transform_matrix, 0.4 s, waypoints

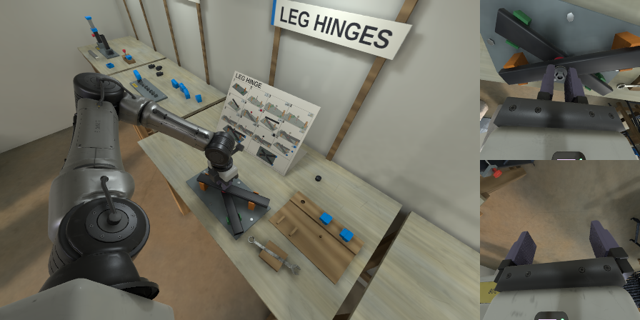R 299 -359 257, 0 0 -100, 0 -100 0, 94. L 284 458 74, 0 0 -100, 38 -92 0, 20. Base. Head 68 49. Camera 189 72 647, 25 61 -75, 93 -37 0
right matrix: 1.000 0.000 0.000 0.299 0.000 -1.000 0.000 -0.359 0.000 0.000 -1.000 0.257; gripper: 0.094
left matrix: 0.925 0.381 0.001 0.284 0.381 -0.925 0.002 0.458 0.002 -0.002 -1.000 0.074; gripper: 0.020
base: 0.000 0.000 0.000
head: 1.187 0.855

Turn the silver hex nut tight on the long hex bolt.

left matrix: 0.234 0.972 -0.001 0.284 0.972 -0.234 0.002 0.458 0.002 -0.002 -1.000 0.074
head: 1.185 0.855
